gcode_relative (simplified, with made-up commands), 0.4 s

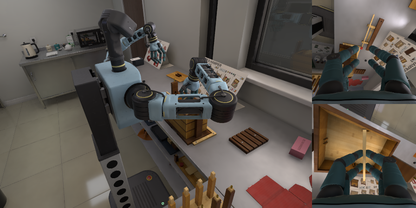R 391 -52 224, -10 28 -96, -35 89 29, 0, tips 19 -7 130, 19 8 130, -19 8 131, -19 -7 130. L 411 300 341, 19 -15 -97, 93 33 13, 22, tips 19 19 131, 19 -19 131, -19 -19 131, -19 19 131. Base. Camera -112 -763 753, 33 77 -54, 89 -45 -9

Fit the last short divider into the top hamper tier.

T1 G91 G1 X-1.6 Y-1.4 Z-7.3 A-0.2 B0.0 C-14.7 S0.0
T1 M100 (thumb) 0.0 -0.9 1.7
T1 M100 (middle) 0.0 -0.9 -0.6
T2 G91 G1 X0.0 Y0.0 Z0.0 A0.0 B0.0 C0.0 S21.4
